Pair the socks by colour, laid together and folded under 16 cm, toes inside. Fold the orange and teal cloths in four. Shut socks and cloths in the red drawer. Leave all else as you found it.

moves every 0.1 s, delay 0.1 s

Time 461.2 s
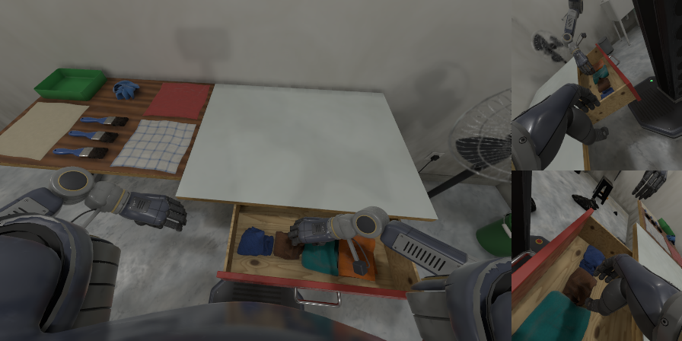C557 R542659282499600500400499509048t515516624i521578626m504579625r487579622l472580609e622585233 L439631286514599499401514508046t515484624i521423625m504423625r487422622l473421610e377563225 E505557

R502482497
R501491499
hold
hold
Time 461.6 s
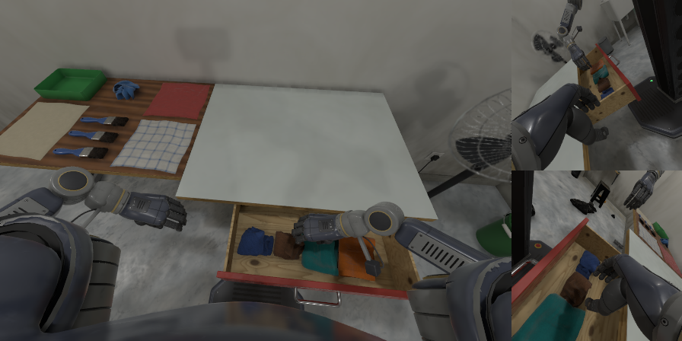C557 R542651281497600500400497509048t515516624i521578626m504579625r487579622l472580609e623581230 L439631286514599499401514508046t515484624i521423625m504423625r487422622l473421610e377563226 E505557

hold
hold
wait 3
B497499500
B488499500
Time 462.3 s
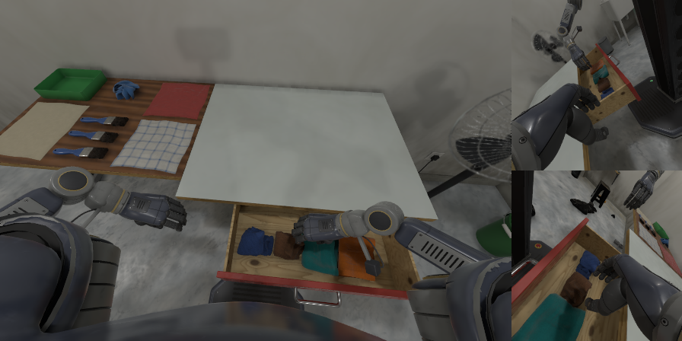C557 R542651281497600500400497509048t515516624i521578626m504579625r487579622l472580609e623581230 L439631286514599499401514508046t515484624i521423625m504423625r487422622l473421610e377563225 E505557

B476500500
R500499496 B464501500
B453500500
B445500500
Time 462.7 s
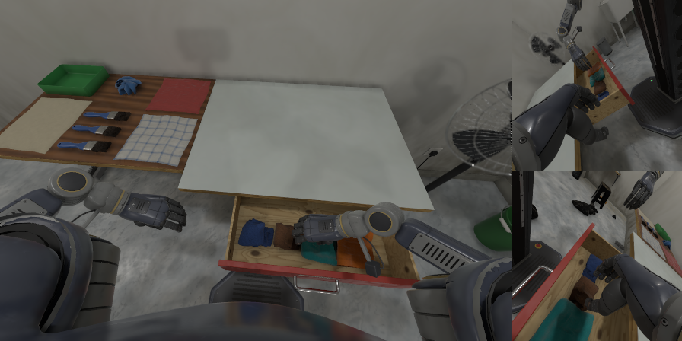C557 R542651280497600500400497509048t515516624i521578626m504579625r487579622l472580609e623580231 L438631285514599499401514508046t515484624i521423625m504423625r487422622l473421610e377563226 E505557

B440500500
L501500500 B437500500
B436500500
B439500500
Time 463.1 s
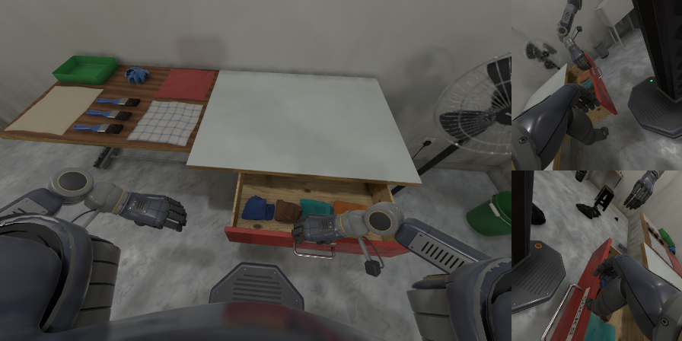C557 R542651281497600500400497509048t515516624i521578626m504579625r487579622l472580609e624581234 L439631286514599499401514508046t515484624i521423625m504423625r487422622l473421610e378563229 E505557

B444500500
B451500500
B460500500
B471500500
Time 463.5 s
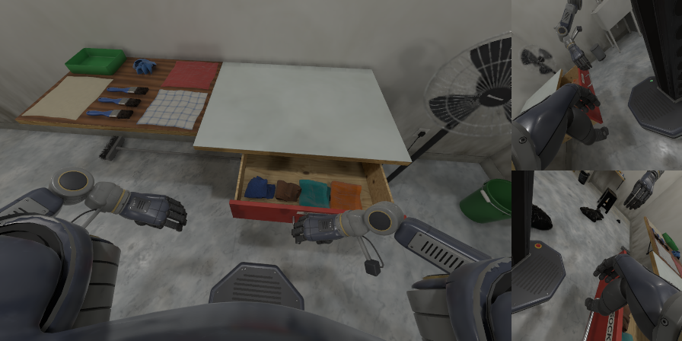C557 R542651282497600501400497509048t515516624i521578626m504579625r487579622l472580609e624581234 L439631287514599499401514508046t515484624i521423625m504423625r487422622l473421610e378563229 E505557

B483500500
hold
hold
hold
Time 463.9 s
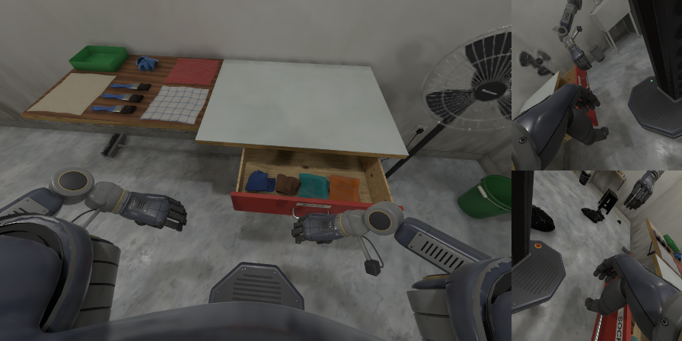C557 R542651282497600501400497509048t515516624i521578626m504579625r487579622l472580609e623581231 L439631287514599499401514508046t515484624i521423625m504423625r487422622l473421610e377563226 E505557

hold
L500499497
hold
hold
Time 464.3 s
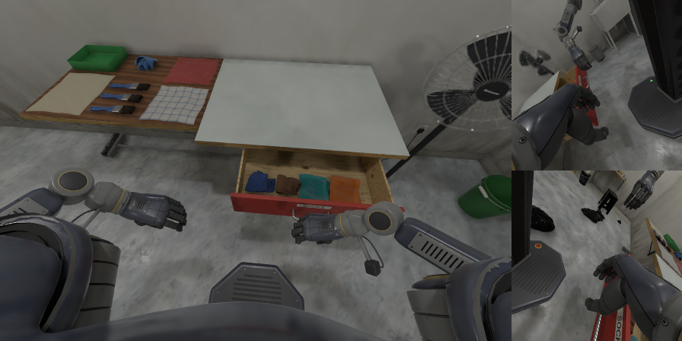C557 R542651281497600500400497509048t515516624i521578626m504579625r487579622l472580609e623581230 L439631286514599499401514508046t515484624i521423625m504423625r487422622l473421610e377563225 E505557

hold
R498500501500502500500t500498500i500502500m500501500r500502500l500502500
R496500502500505500500t500490500i500510500m500510500r500510500l500511499
R492500503500508499500t500482500i500518500m500518500r500517500l500517496
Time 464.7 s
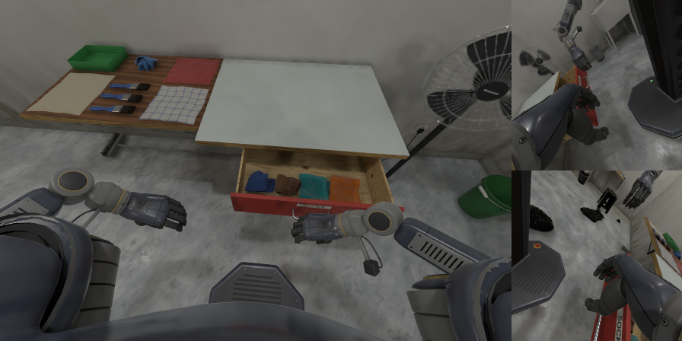C557 R542651282497600500401497511050t515514624i521580626m504579625r487580622l472582609e623581230 L439631286514599499401514508046t515484624i521423625m504423625r487422622l473421610e377563225 E505557

R489500505500511499500t501478500i500523499m500523500r500520500l500519493
R486501507500514499500t500482498i500517498m500518499r500518500l500513494
R485502508500516499500m500510499
R484502508500517499500
